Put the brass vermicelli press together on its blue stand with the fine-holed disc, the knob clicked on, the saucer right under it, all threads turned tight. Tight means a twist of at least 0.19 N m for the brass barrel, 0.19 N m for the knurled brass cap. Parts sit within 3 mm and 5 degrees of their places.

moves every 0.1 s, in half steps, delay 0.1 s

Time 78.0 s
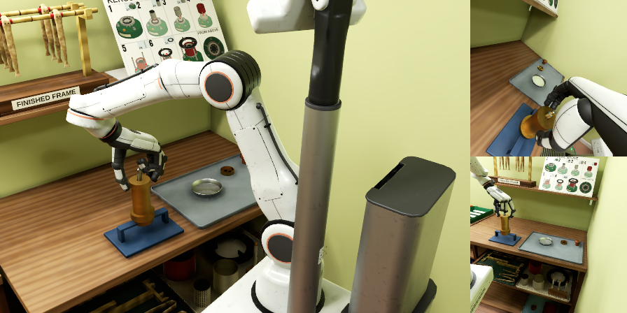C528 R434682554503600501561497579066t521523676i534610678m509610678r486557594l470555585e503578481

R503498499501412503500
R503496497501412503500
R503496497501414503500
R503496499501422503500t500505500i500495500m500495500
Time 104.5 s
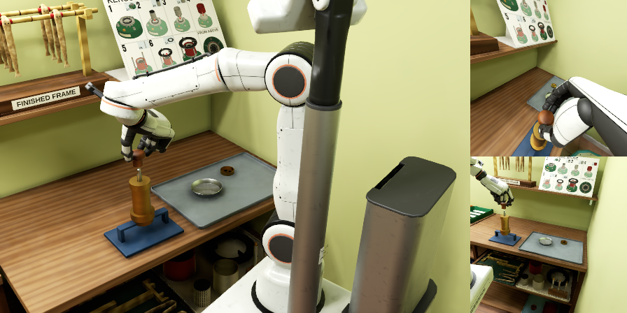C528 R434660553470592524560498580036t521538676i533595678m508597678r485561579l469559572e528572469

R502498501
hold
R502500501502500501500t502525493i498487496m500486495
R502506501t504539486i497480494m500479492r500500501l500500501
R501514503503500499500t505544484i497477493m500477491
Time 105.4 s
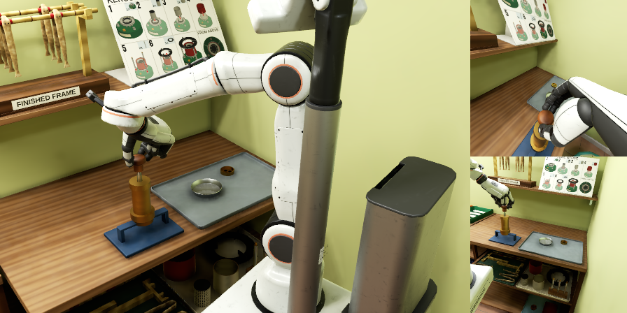C528 R434666553470592526560497580035t521539676i534593678m509596678r485561580l469559573e526572470

R502526501
R502524501
R503522499
R503520499498500499500
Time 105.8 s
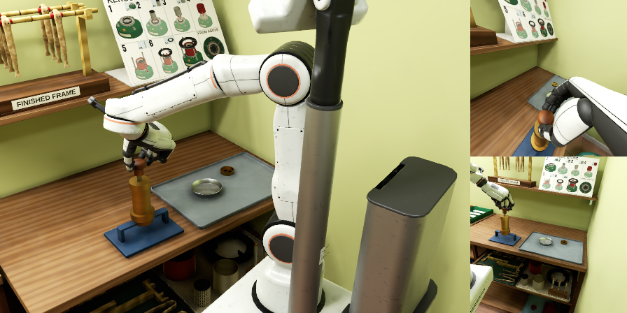C528 R435668554469591527560496580035t522539676i534593678m509596678r486561580l469559572e525572470

R502512501
R502502501
R500494500
R500486500
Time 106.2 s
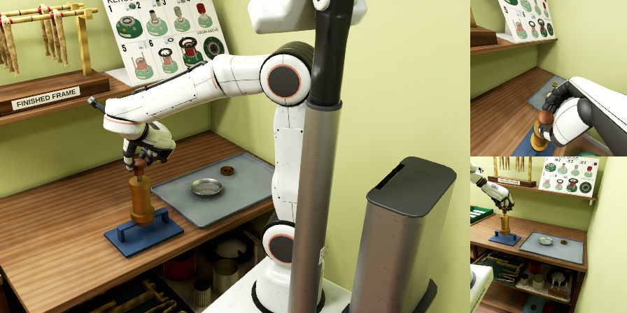C528 R435667554470591527560496580034t521539676i534593678m509596678r486561580l469559572e526573470

R500486500
hold
hold
hold
R503500499
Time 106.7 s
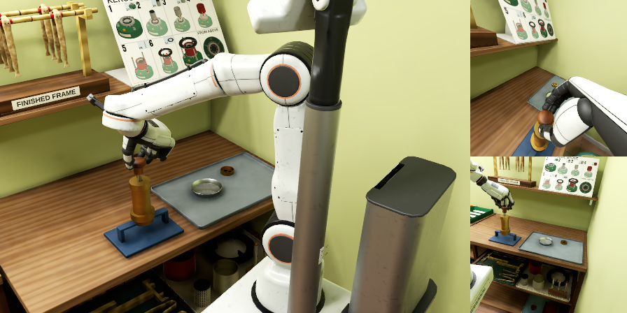C528 R434666554470592526560497580034t521539676i534593678m509596678r486561580l469559572e526572470

R503506499t504535488i497483495m499483493
Rt501512497i499494498m500494498
Rt500499500i500501500m500501500
R503498499t500499500i500501500
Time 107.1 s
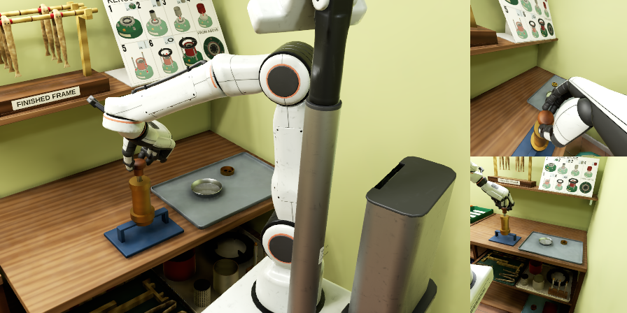C528 R434667554470592526560496580037t521537676i534594678m508597678r486561580l469559572e525572470

Rt500499500i500502500m500502500
Rt501499500i500502500m500502500
Rt501494500i500506500m500505500r500499502l500499502
Rt501490500i500509500m501508500r500500505
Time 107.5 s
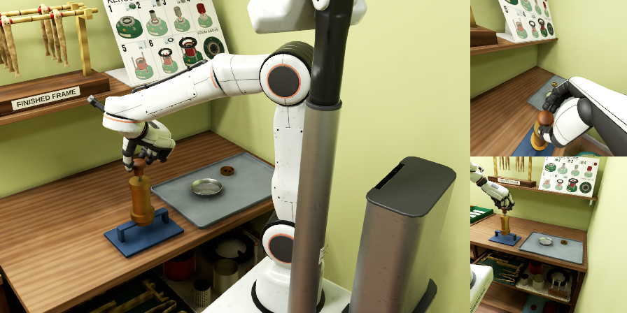C528 R434667553470592526560497580043t521534676i534597678m508600678r486561580l469559572e526572470

Rt500493500i500507500m501506500r500497508l501497507
Rt500498500m500501500r500499504l501499504
Rr500496506l501498507
Rr500498507l501499506
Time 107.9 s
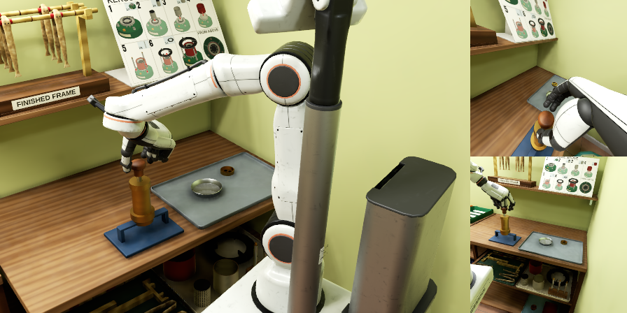C528 R434667553470592526560497580055t521528676i534604678m509605678r486558587l469556579e526572470

R502496501
R502480501r500500503
R505464504t500497500i500503500m500503500l501500501
R520452519498506499500t500492500i500509500m500509500
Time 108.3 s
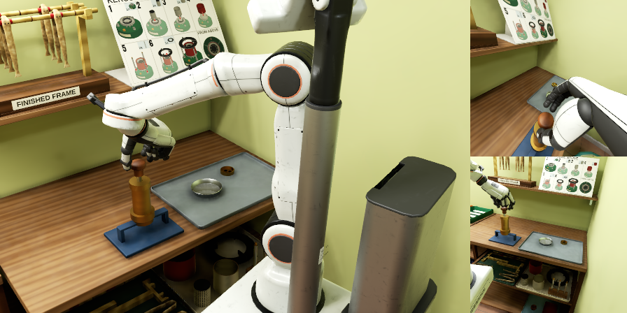C528 R435663554470592526560497580056t521528676i534605678m509605678r486557593l470555584e527572469

R539452541497510497500t500486500i500514500m500514500
R554462562498514495500t500483500i500516500m500517500
R562478574496516494500t500482500i500517500m500517500
R563500577497518492500t500483500i499517500m500517500
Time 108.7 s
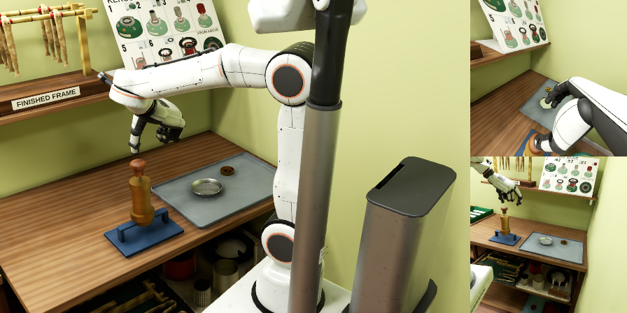C528 R445655566475593526567497574094t521509677i534624678m509624678r486557593l470555584e528572470

R564518578497520492500t500486500i499514500m500513500
R560542574499520493500
R552556566502516496500i500503500
R548570560503516497500m500501500
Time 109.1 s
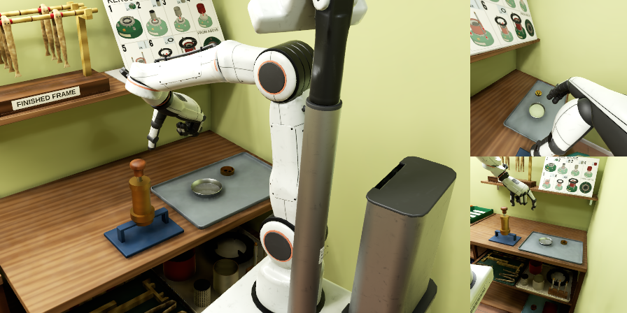C528 R458663582482595526576496565121t521495677i533638678m509637678r486557593l470555584e522573476

R546578555503514499500
R542586549503514499500
R541588546504514502500
R538588543504512502500
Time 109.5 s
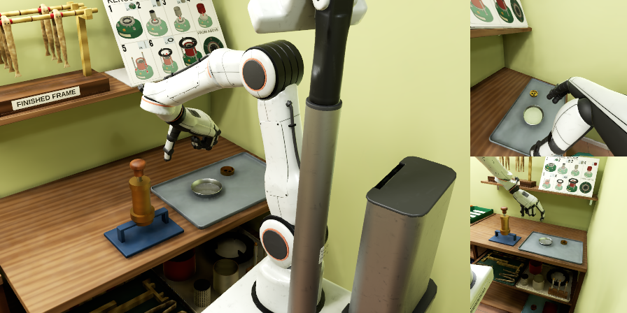C528 R468681593485595529582496557121t521495677i533638678m509637678r486557593l470555584e515576485

R538588543503510503500
R539586545505510504500
R539584545505510504500
R535580546502508505500
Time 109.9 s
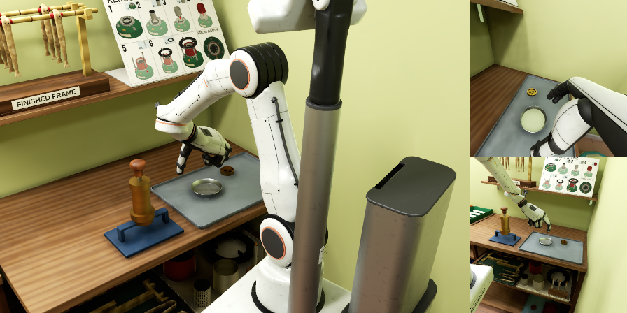C528 R476699603485594531586497550121t521495677i533638678m509637678r486557593l470555584e510580496

R527570542503506503500
R521556533
R510540522502500501500
R505520509
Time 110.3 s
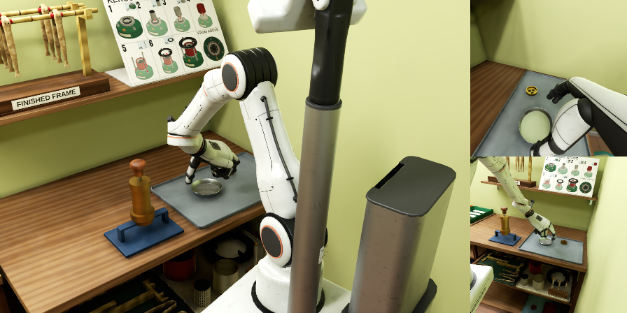C528 R481712611484593532588499548121t521495677i533638678m509637678r486557593l470555584e507585506

R502506501
hold
hold
hold
hold
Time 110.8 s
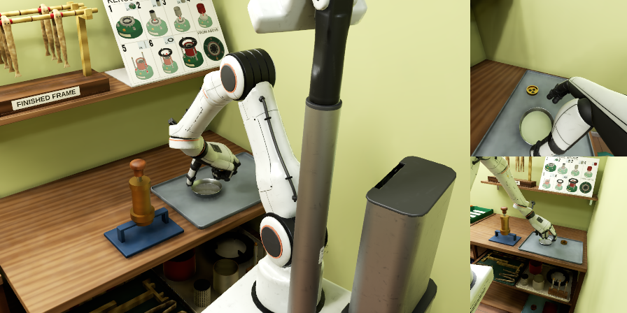C528 R481713611484593533587499548121t521495677i533638678m509637678r486557593l470555584e506586506

R500500496
hold
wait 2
Rm500499500
Rt500497500i497503500m499480497
